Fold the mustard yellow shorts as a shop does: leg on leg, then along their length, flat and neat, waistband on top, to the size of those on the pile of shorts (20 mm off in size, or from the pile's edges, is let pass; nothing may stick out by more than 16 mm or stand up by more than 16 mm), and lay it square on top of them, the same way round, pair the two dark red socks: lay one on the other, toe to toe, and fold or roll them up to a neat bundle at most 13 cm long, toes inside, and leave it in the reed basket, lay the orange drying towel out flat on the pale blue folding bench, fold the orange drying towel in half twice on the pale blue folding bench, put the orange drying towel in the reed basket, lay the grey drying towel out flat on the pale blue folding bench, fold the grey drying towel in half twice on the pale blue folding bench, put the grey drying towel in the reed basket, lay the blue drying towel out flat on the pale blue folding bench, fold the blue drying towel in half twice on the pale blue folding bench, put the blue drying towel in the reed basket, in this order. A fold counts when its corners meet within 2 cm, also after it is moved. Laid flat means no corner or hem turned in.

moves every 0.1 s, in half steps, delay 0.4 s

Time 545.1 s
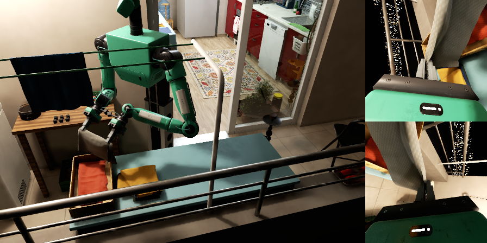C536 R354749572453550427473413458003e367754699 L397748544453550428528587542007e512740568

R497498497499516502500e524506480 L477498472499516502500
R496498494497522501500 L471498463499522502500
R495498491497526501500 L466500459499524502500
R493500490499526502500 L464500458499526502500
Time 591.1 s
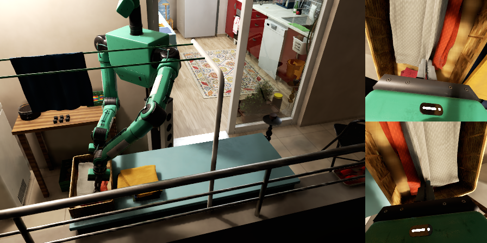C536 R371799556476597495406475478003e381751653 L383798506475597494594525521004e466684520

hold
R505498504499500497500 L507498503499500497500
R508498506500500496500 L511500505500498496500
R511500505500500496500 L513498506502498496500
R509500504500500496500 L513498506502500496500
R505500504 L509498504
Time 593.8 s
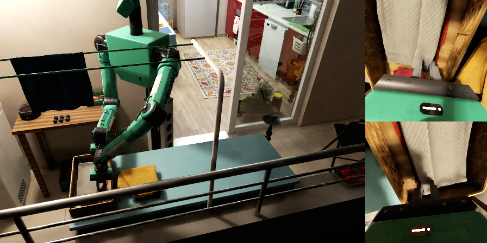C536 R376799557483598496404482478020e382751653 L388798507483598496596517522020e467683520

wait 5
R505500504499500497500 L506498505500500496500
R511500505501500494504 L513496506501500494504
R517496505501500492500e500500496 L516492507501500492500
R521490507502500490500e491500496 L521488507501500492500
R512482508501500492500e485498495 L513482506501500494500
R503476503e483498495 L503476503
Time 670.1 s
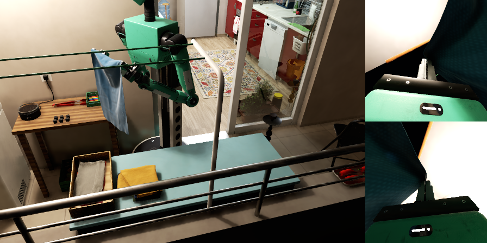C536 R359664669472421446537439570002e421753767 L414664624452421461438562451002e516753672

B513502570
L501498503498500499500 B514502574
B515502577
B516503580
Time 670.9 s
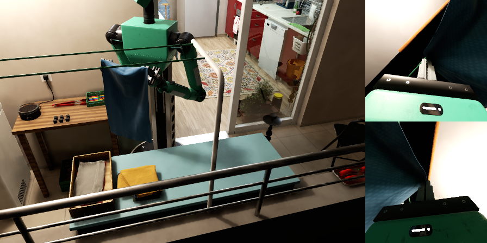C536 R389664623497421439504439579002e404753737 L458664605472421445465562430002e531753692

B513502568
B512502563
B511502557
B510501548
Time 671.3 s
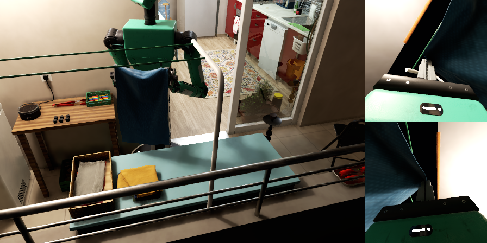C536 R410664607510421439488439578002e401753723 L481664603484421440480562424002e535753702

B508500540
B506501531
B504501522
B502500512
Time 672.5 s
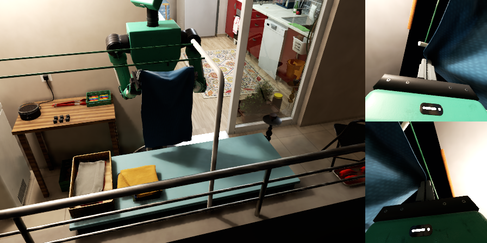C536 R445664591528421445464439570002e401753697 L514664609503421438504562421002e534753720

B516479568
B517478574
B517478577
B517477578
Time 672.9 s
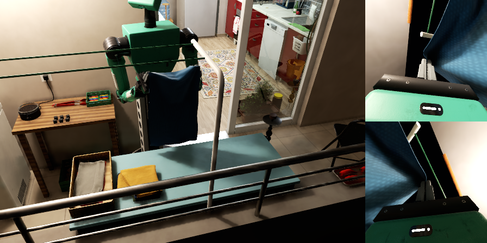C536 R458664584536421450454439564002e398753684 L523664613513421440516562423002e527753726

B517476579
B517477576
B517478575
B516479571
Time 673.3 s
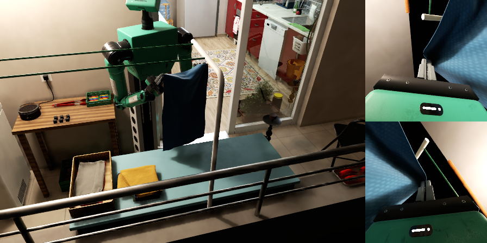C536 R478664579546421460440439552002e397753663 L535664622526421444533562429002e513753732

B514480565
B513482559
B511484551
B509487542
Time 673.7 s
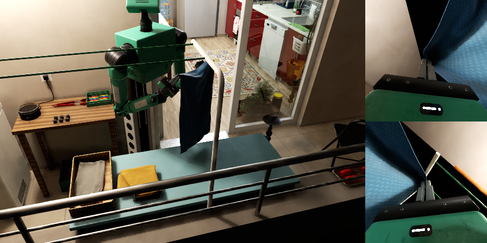C536 R499664578554421472430439536002e401753642 L544664633538421452549562439002e497753736

B507490534
B505493524
B502496512
hold
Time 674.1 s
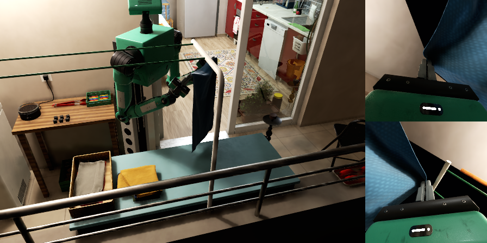C536 R514664581559421481425439524002e407753626 L549664643546421459559562448002e485753736

hold
hold
hold
hold
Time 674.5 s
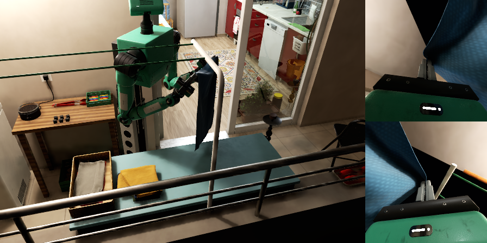C536 R520664583560421485423439519002e411753620 L551664647549421462562562451002e480753736

hold
hold
hold
hold
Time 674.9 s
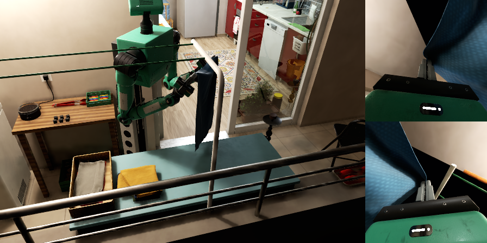C536 R519664583560421485424439519002e411753620 L551664647548421462562562451002e480753736

hold
hold
hold
hold
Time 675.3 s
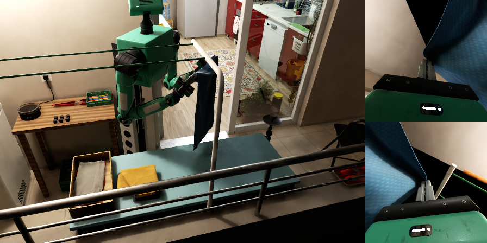C536 R519664583560421485424439519002e411753620 L551664647548421462562562451002e480753736

hold
hold
hold
hold
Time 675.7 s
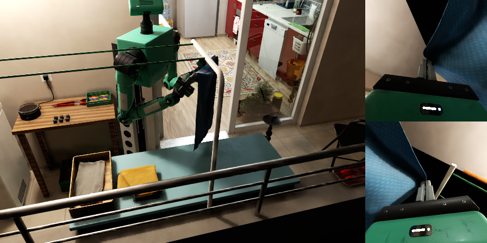C536 R519664583560421485424439519002e411753620 L551664647548421462562562451002e480753736

hold
hold
hold
hold
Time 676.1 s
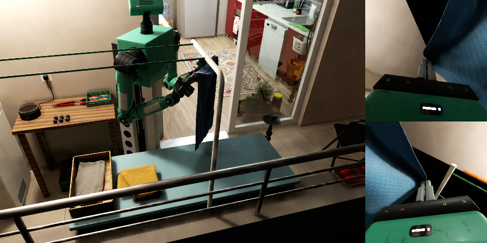C536 R519664583560421485424439519002e411753620 L551664647548421462562562451002e480753736

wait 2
Le486502487
Le465506469
Le458506462
Le460504462
Le463502464
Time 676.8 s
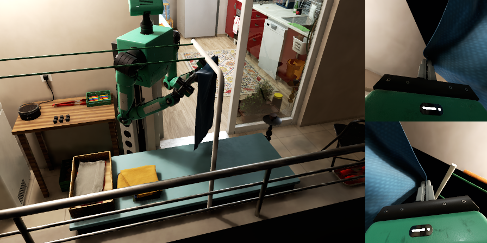C536 R519664583560421485424439519002e411753620 L551664647548421462562562451002e480753736

Le465502465
Le467500466
Le469500467
Le471498467
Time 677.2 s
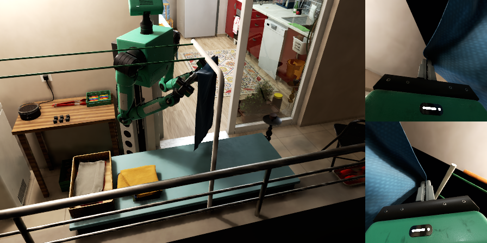C536 R519664583560421485423439519002e411753620 L551664647548421462562562451002e472754729

L499498502e473498466
R503498497500500504500 L503498497503498503500e484498473
R510496491501498512500 L510496491505496509500
R523494484503496517500 L522494486510496513500
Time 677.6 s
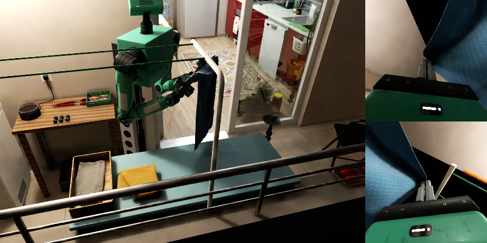C536 R519664583560421485424439519002e411753620 L551664647548421462562562451002e464754721

R536494479505496522500 L530494481512494516500
R547494477507496525500 L538494478513494519500
R554496476506496527500 L543494477513494519500
R559498476504496526500 L544496480513494519500
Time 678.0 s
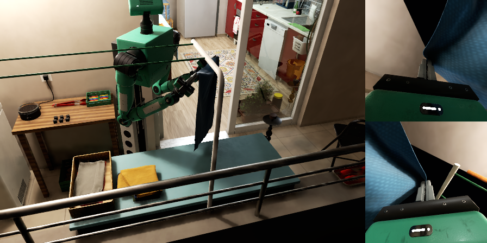C536 R521663582564425485427434518002e411753616 L553663646552425460560566454002e460754715

R559498476505498524500 L545496483512494518500
R558496478505498522500 L545496483512492516500
R560498478504496521500 L547498484511492516500
R562500479503496519500 L546500485507492514500
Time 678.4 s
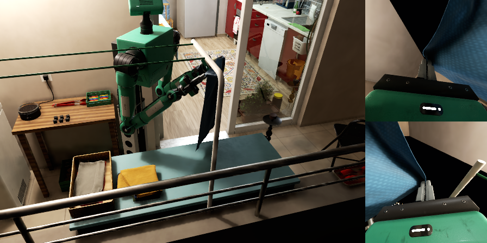C536 R533662576577439484440421513002e418756597 L562662640564437456552578464002e467755708

R561500481502496516500 L543500486507490514500
R560500483500496515500 L542498488506490511500e536494459
R560498483501496513500 L543498491504490511500e545494472
R562498484501496512500 L544498493504490511500e549494478
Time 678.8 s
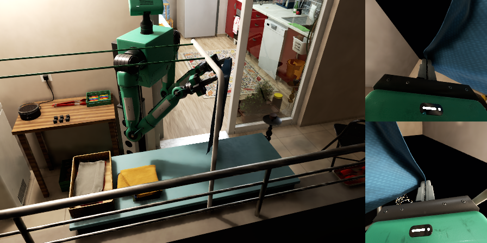C536 R548662569587454484454411508002e434752573 L574662635574450455542587474002e477755696

R561500486501496512500 L543500493505492509500e544492476
R559500485501496513500 L541500492505492509500e543490477
R559498485501496512500 L542498490505492509500e548490482
R561498486501498512500 L541498492505492509500e546488481
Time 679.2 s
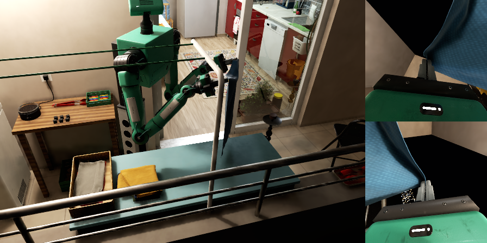C536 R561662565591462486462408506002e442748563 L583662633581458459537591480002e483754690

R563500486501498512500 L541500492504492511500e545488483
R560498487501496512500 L539500491504492511500e549488489
R560500487501496512500 L538498493505492509500e543486486
R560498487501496512500 L536498492505492509500e541486486
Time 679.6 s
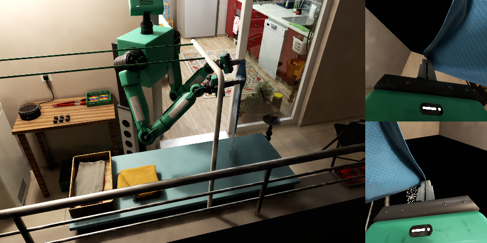C536 R575662561595470489470405504002e453741554 L593662630586465462532594485002e493752686

R560498487501496512500 L535500491502492510500e545484492
R560500487499498513500 L535500491502492510500
R562500488499498513500 L535500491503490508500
R560500487501498512500e546460490 L534500489503488508500e526482470
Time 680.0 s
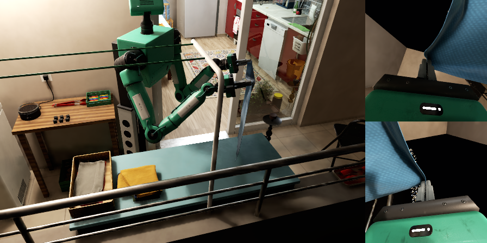C536 R589662558597478491478402502002e463733547 L602662628590472467526596490002e503749682

R560500487501498512500 L532500488500488509500e536482483
R561500490500498511500 L533500490500490509500
R561500492500498511500 L532502492500490509500
R561502490500498511500 L530502491500488509500e526480476
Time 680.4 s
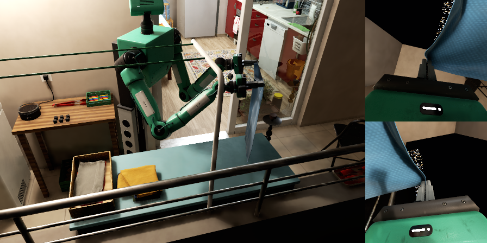C536 R603663554599487493487401501002e472724542 L610663625594479473520598494002e510746678

R559502489500498511500 L528502491503488508500e540480494
R561502490501498512500 L530502491503490508500e535478489
R561502492501498512500 L530504491500490509500e523476477
R560502494500498511500 L526504490500490509500e526476481
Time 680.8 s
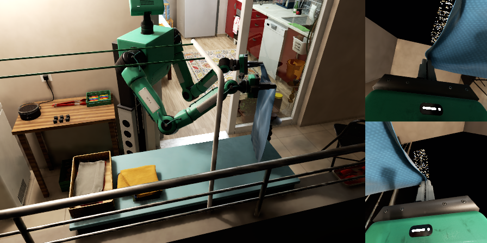C536 R618663552600495494495400500002e482714540 L618664622597486481513599496002e515741673

R561502492500498511500 L525502489503490508500e538476493
R561502492501498512500 L526502492503488508500e535474489
R560502494501498512500 L527504492500488509500e522474479
R546502494500498509500 L518504493499492506500
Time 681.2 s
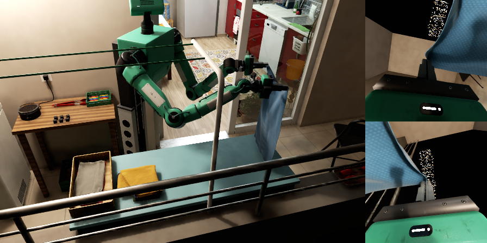C536 R632665549600504496504400500002e491703540 L625665619599492489507600498002e522737669

R527500499499498506500 L509500495500496504500
R511498500 L503498499501498503500
hold
hold
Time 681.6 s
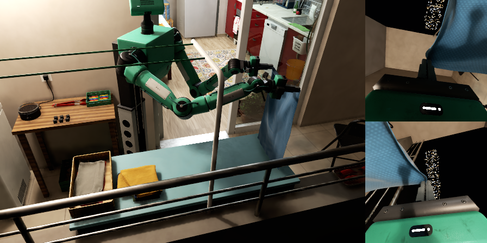C536 R647666547599512498512401499002e502687543 L632666616600499497501600500002e528731666

hold
hold
hold
R496498505
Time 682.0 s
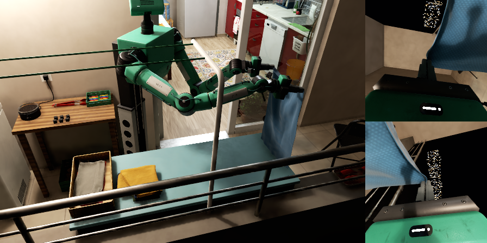C536 R649666546599514499514401499002e504684544 L632666616600500498500600500002e529730665

R497496507
hold
hold
R497498503
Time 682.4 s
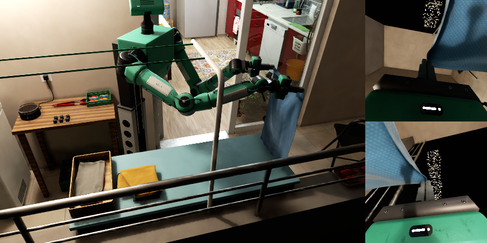C536 R649666546599514499514401499002e504684544 L632666616600500498500600500002e529730665

hold
hold
hold
hold
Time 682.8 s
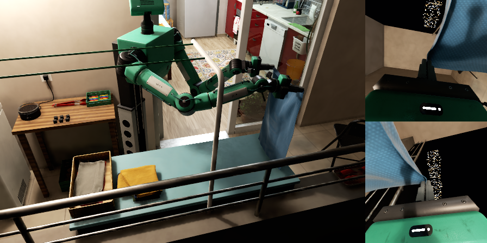C536 R649666547599514499514401500002e504684544 L632666616600500498500600500002e529730665

hold
hold
hold
hold
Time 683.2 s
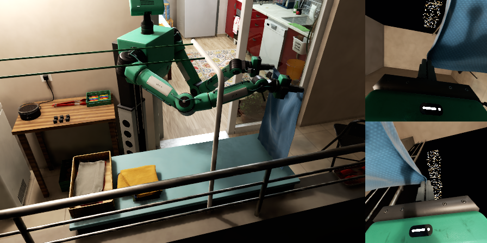C536 R649666547599514499514401499002e504684544 L632666616600500498500600500002e529730665

hold
hold
hold
hold
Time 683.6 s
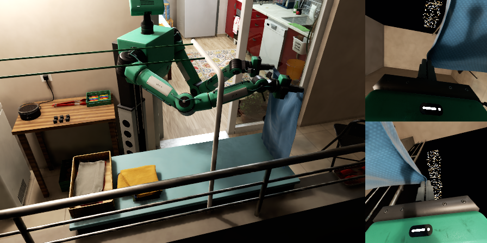C536 R649666547599514499514401499002e504684544 L632666616600500498500600500002e529730665

hold
hold
hold
hold
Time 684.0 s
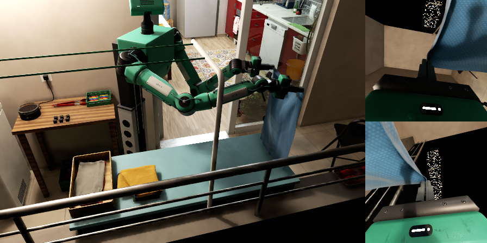C536 R649666547599514499514401499002e504684544 L632666616600500498500600500002e529730665

hold
hold
hold
hold
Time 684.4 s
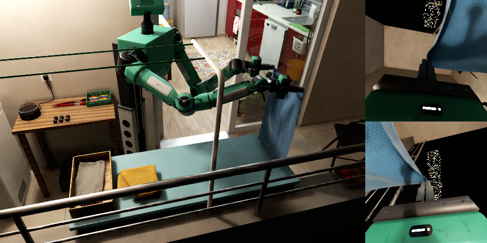C536 R649666547599514499514401499002e504684544 L632666616600500498500600500002e529730665

hold
hold
hold
hold
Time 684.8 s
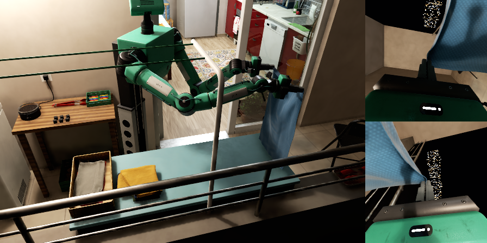C536 R649666547599514499514401499002e504684544 L632666616600500498500600500002e529730665

hold
R488508501498500504500 L490508502498498504500e501502503
R481520498499500506500 L480518500499498506500e501506507
R471532496500500509500 L472528499500498509500e501508513
R465538495500500511500 L467536496500496511500e490510509
